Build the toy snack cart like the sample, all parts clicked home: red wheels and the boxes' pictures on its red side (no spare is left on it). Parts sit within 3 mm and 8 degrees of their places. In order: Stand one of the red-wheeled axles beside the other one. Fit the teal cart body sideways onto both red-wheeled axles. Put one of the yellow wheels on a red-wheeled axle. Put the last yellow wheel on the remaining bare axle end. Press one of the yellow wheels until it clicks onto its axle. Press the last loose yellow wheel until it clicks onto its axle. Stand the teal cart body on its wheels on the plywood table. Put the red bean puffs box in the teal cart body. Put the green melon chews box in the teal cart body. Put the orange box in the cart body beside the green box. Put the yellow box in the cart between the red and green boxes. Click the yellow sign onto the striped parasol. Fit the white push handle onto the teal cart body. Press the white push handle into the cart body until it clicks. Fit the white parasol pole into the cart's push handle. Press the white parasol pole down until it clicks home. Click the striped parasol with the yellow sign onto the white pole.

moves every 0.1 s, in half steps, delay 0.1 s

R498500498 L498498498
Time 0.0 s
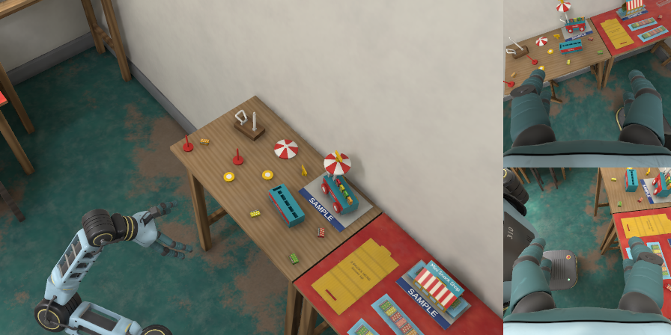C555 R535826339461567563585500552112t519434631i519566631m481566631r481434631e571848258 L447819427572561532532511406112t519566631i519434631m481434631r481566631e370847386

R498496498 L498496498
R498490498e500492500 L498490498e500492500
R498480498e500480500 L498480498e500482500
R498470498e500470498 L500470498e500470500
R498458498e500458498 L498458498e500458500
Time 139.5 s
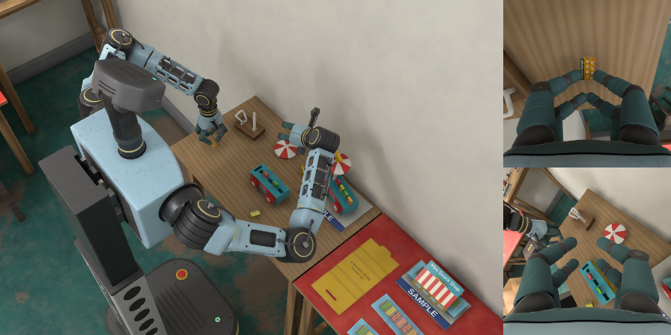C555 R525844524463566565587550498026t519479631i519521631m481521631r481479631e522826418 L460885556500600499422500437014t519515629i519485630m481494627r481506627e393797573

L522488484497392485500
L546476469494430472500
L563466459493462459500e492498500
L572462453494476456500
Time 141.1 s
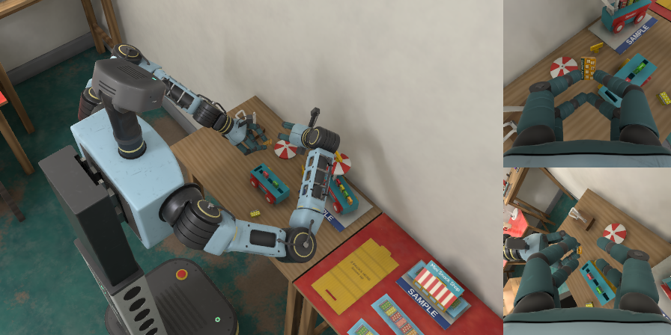C555 R525844524463566565587550498026t519479631i519521631m481521631r481479631e522826418 L505865530578562496493503400014t519516630i519486630m481494627r481506627e398812569

L553476465491490465500
hold
L510494492
hold
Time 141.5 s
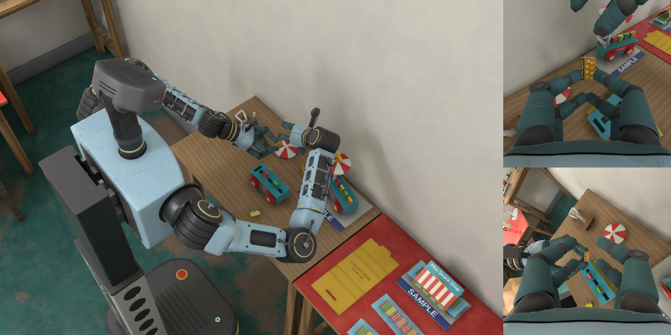C555 R525844524463566565587550498026t519479631i519521631m481521631r481479631e522826418 L512861526587550498498499400014t519516630i519486630m481494627r481506627e400820566

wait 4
L498500498
L500500498
hold
hold
hold
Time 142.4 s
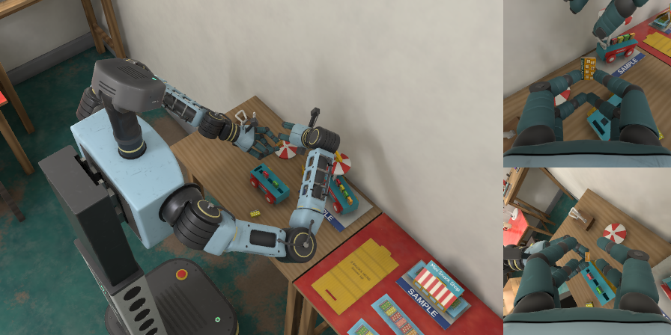C555 R525844524463566565587550498026t519479631i519521631m481521631r481479631e522826418 L513861526587550498498499400014t519516630i519486630m481494627r481506627e400820565

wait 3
R488516506
R481534512502500498500
R476544517
R475542519
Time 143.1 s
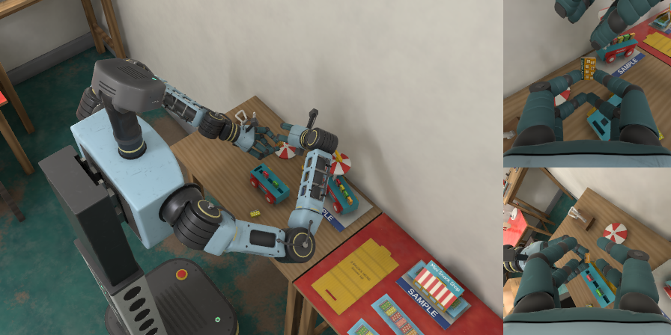C555 R523848526463566566587550498026t519479631i519521631m481521631r481479631e520828419 L513861526587550498498499400014t519516630i519486630m481494627r481506627e400820565

R480528514
hold
hold
hold
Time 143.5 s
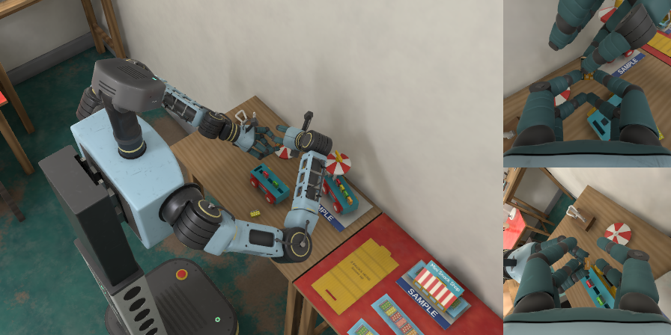C555 R521852528464566566587550498026t519479631i519521631m481521631r481479631e519829420 L513861526587550498498499400014t519516630i519486630m481494627r481506627e400820565

hold
Rt500505500i500495500m500495500r500505500
hold
Rt500505500i500495500m500495500r500505500
Rt500505500i500495500m500495500r500505500
Rt500505500i500495500m500495500r500505500
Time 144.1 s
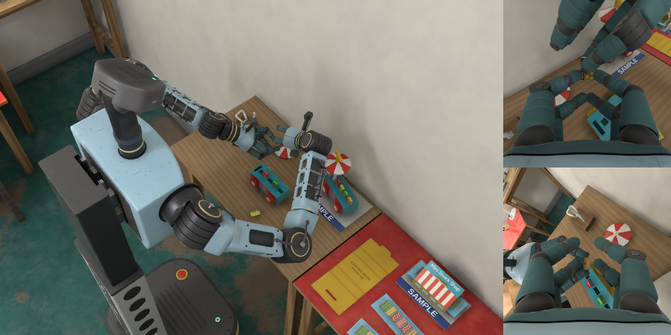C555 R521852528464566566587550498015t519484631i519516631m481516631r481484631e519829420 L513861526587550498498499400014t519516630i519486630m481494627r481506627e400820565

Rt500505500i500495500m500495500r500505500
Rt500505500i500495500m500495500r500505500
Rt500505500i500495500m500495500r500505500
Rt500505500i500495500m500499500r500501500
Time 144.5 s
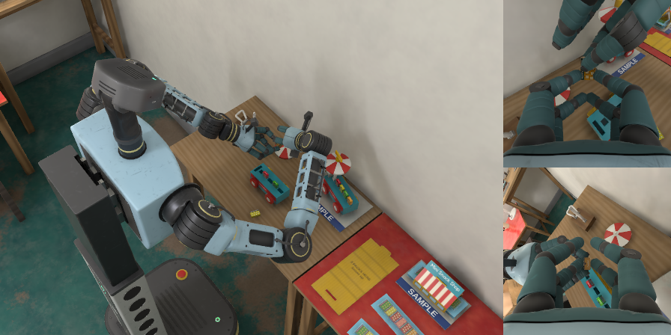C555 R521852528464566566587550498005t519490631i519511631m481512631r481488631e519829420 L513861526587550498498499400014t519516630i519486630m481494627r481506627e400820565

Rt500505500i500495500
Rt500501500i500499500m500496499r500504499
Rt500503498i500494497m500490497r500509497
Rt500507495i500488493m500484493r500516493
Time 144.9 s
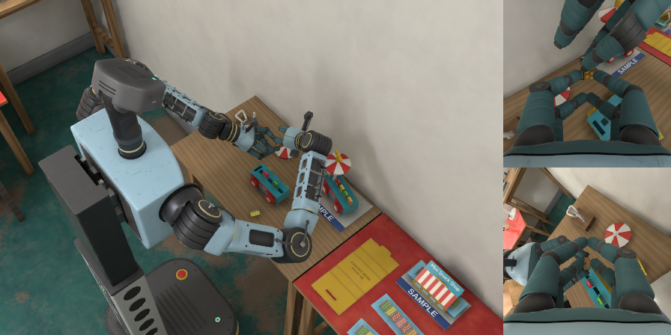C555 R521851528464566566587550498000t519494631i519507631m481511632r481489632e519829420 L513862526587550498498499400014t519516630i519486630m481494627r481506627e400820565

Rt500512493i500482490m500479489r500521489
Rt500505498i500492496m500488495r500512495
Rt499500500i500499499m500494498r500506498
hold
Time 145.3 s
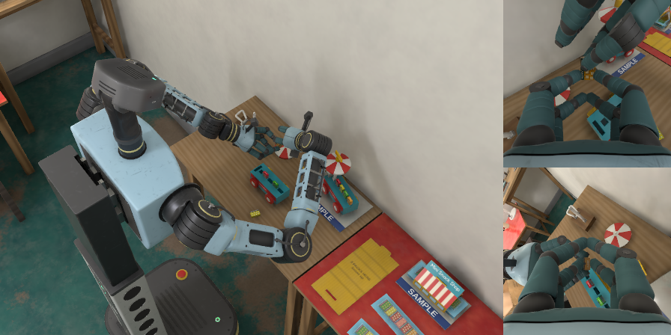C555 R521852528464566566587550498000t519494630i519506630m481511632r481489632e519829420 L513861526587550498498499400014t519516630i519486630m481494627r481506627e400820565

Rt500500499
hold
Lt500494498i500509496m500504498r500496498
L496498499t500499500i500499500m500501500r500501500e497506497
Rt500502500 Lt500502500i500498500m500498500r500502500e493512494
L494498499t500504500i500496500m500496500r500504500
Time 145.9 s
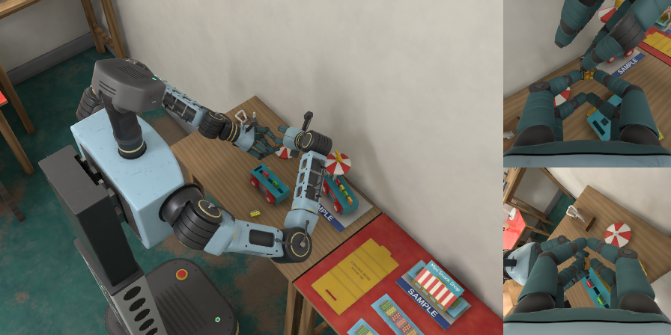C555 R521851528464566566587550498000t519493630i519507630m481511632r481489632e519829420 L513861526587550498498499400016t519516630i519484630m481493627r481507627e400821565

L486494499t500508500i500494500m500490501r500510501
Ri500497499 L469490499t500508501i500493501m500488503r500513503
L455484498t500504500m500488503r500512503
Rt500502499 L447480498m500491503r500509503
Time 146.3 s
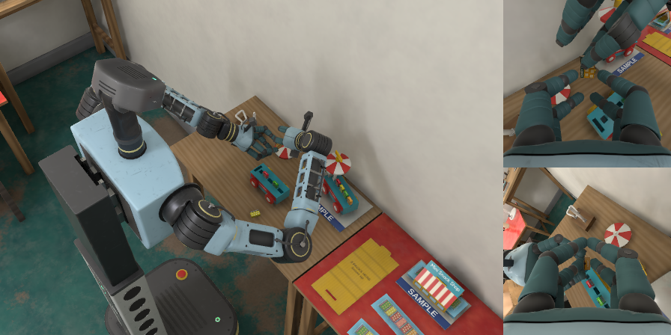C555 R521852528464566566587550498000t519493630i519507630m481511632r481489632e519829420 L510861526587550498498499400030t519524631i519478631m481484629r481516629e396821566

L453482500i500499500
L469490499t500500501
Lt500500501m500498501r500502500
hold
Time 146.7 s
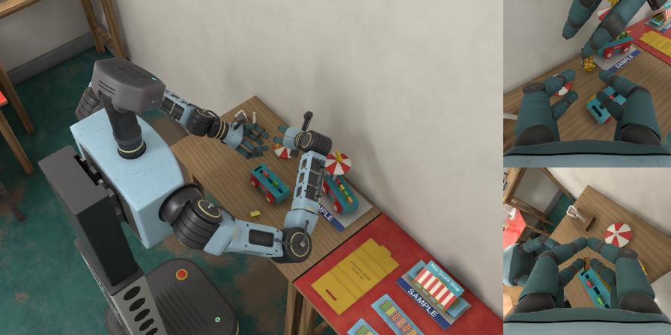C555 R521851528464566566587550498000t519494630i519507630m481511632r481489632e519829420 L503858526587550498498499400032t519524631i519476631m481477631r481523631e391820567

L498498498m500499500
hold
hold
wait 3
R496500474508492490500 L474498504501510506500t500497499i500503499m500503499r500497499
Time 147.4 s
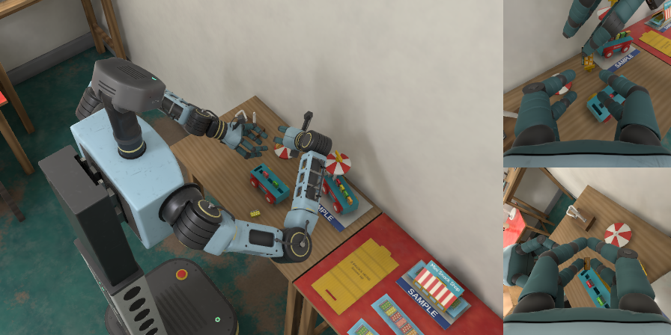C555 R521852528464566566587550498000t519494630i519507630m481511632r481489632e519829420 L503858526587550498498499400031t519524631i519476631m481476631r481524631e391820567

R491500451513482478500 L449496507501520513500t500493498i500509498m500510498r500491498
R487500431519476471500 L429494513504526517500t500497499i500503499m500504499r500497499
R482498424519472469500 L422494511504530519500t500494499i500509498m500510498r500491498
R483500422520470468500 L421494513503532521500t500502501i500498501m500497501r500502501
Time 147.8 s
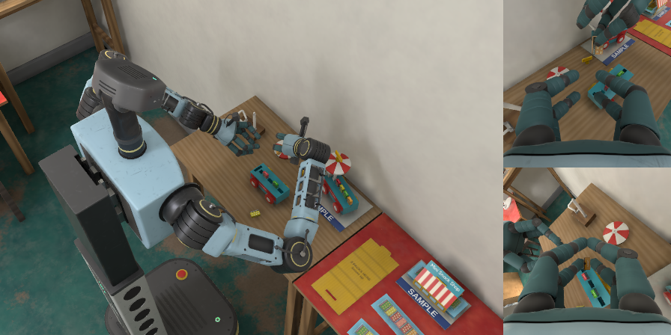C555 R520852519465565568592537512000t519494630i519507630m481511632r481489632e519830409 L494858527582556489486501401021t519519630i519482630m481483630r481518630e383811570

R484500425520470468500 L426494512503530521500
R484500425518470467500 L447494508501522515500
R484500425518472467500 L470496504i500497501
R484502425518472467500
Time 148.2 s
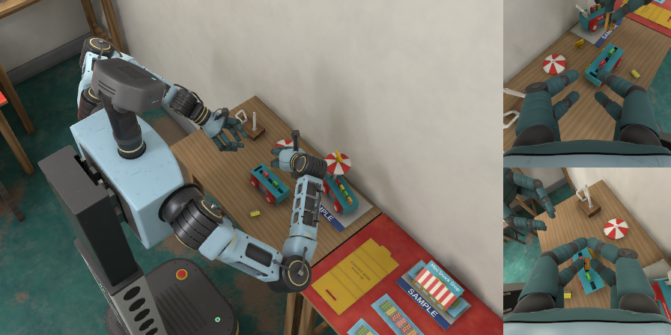C555 R517852507467564569594517530000t519494630i519507630m481511632r481489632e517829396 L484857529574563479473500404025t519521631i519480631m481480631r481520631e376802571

R485506429518470467500
R488520444518470467500
R490538463518470467500
R492556480518472467500
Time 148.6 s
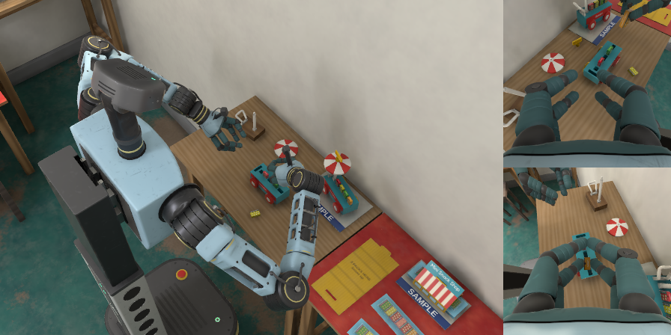C555 R515854498467563570589496545000t519494630i519507630m481511632r481489632e515826385 L484857529574564478472500404026t519521631i519479631m481479631r481520631e376801571

R496568491518472467500 L498500500
R497574495518472467500
R498572498518474467500
R498552498514482476500
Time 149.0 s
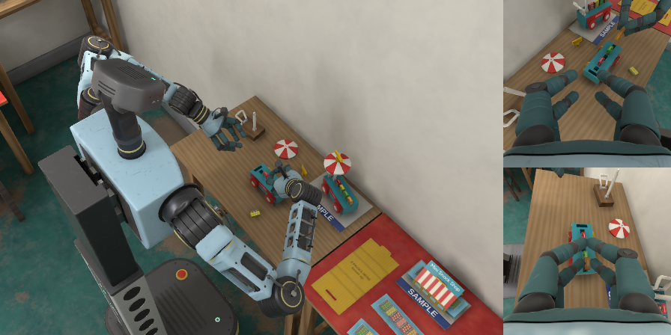C555 R515866497468562571578475557000t519494630i519507630m481511632r481489632e511829384 L484857529574564478472500404026t519521631i519479631m481479631r481520631e376801571

R498528498507490485500
hold
R498502500
hold
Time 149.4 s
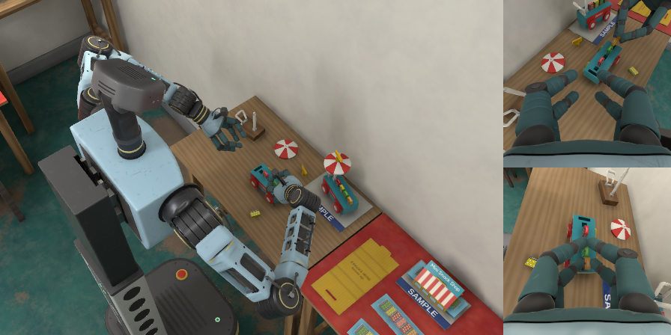C555 R515869497469562572574469559000t519494630i519507630m481511632r481489632e510830384 L484857529574564478472500404026t519521631i519479631m481479631r481520631e376801571

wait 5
R497504495
R497510493
R497514493
R497514495
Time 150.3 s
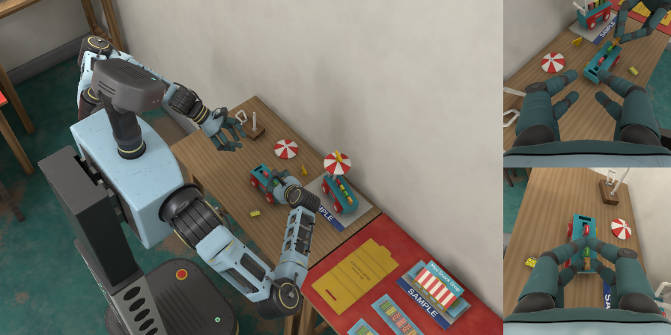C555 R515870496469562572574469559000t519494630i519507630m481511632r481489632e510831383 L484858529574564478472500404026t519521631i519479631m481479631r481520631e376801571

R497512495
R497508495498502502500
R499504496493502505500
R502502500484502507500
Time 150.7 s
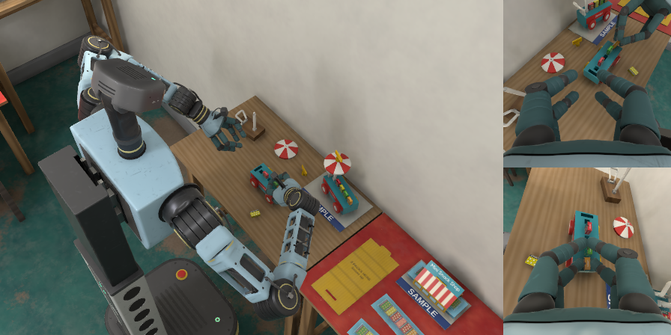C555 R515872496469562572575469559000t519494630i519507630m481511632r481489632e510831383 L484857529574564478472500404026t519521631i519479631m481479631r481520631e376801571

R505500505475502509500
R506500512469502511500
R505500513466502513500
R505502513466502513500
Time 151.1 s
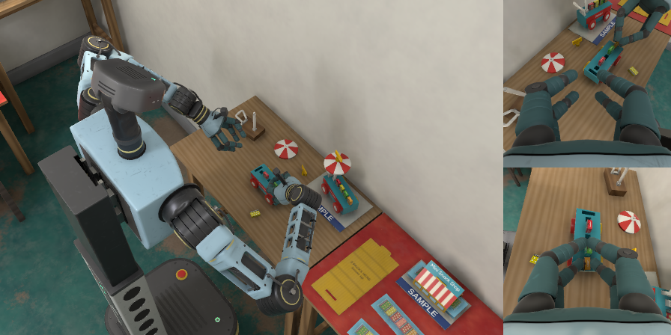C555 R515873497466569563577481562000t519494630i519507630m481511632r481489632e513831389 L484857529574564478472500404026t519521631i519479631m481479631r481520631e376801571

R503504513469502511500
R503504513473502510500
R502502509482502506500
hold
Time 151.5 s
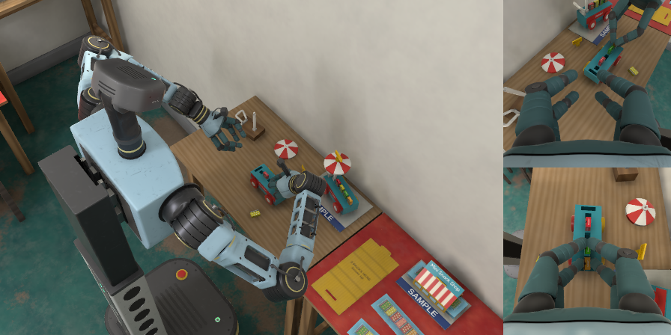C555 R516874499461576552578497563000t519494630i519507630m481511632r481489632e516832397 L484857529574564478472500404026t519521631i519479631m481479631r481520631e376801571

R500500500
hold
hold
R498504500t499500500i500499500m500495498r500505498
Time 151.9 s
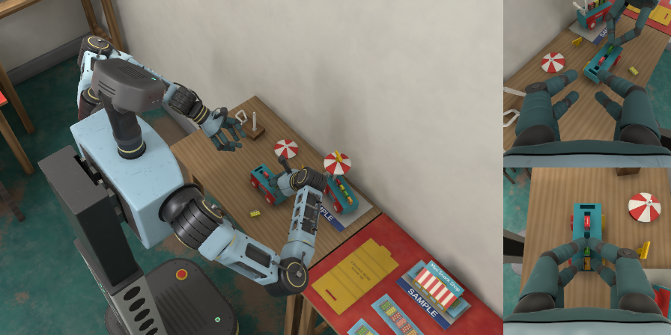C555 R516874499461578550578500562000t519494630i519507630m481511632r481489632e516832398 L484857529574564478472500404026t519521631i519479631m481479631r481520631e376801571

R498506500t500493501i500506501m500502499r500498499
Rt500485501i500514501m500510499r500490499
R498498498t500484501i500516501m500513500r500488500
R504478493m500512500r500489500
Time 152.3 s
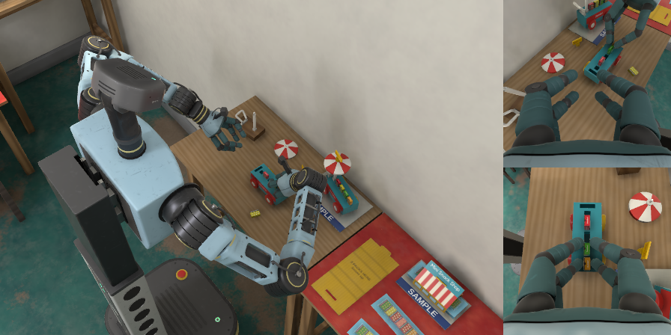C555 R516875499461578550578500562019t518482631i519517631m481518631r481482631e516832398 L484858529574564478472500404026t519521631i519479631m481479631r481520631e376801571

R507456487i500507500m500507500e514478491
R502450480495498495500
R491458475490496490500r500499500
R469482473483492484500
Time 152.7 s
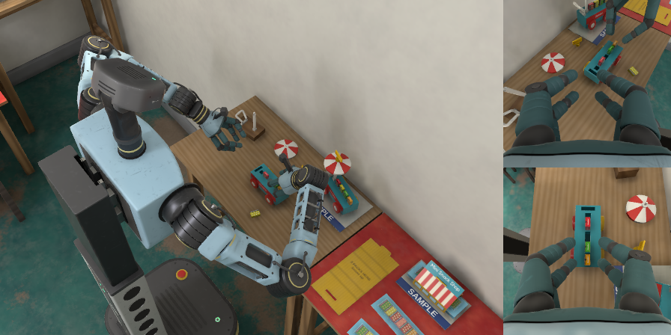C555 R516868496463580547578499563031t518476631i519524631m481524631r481476631e518828396 L484857529574564478472500404026t519521631i519479631m481479631r481520631e376801571

R452506469477488476500
R442522468472486471500
R438528465468484468500
R436530465468484468500
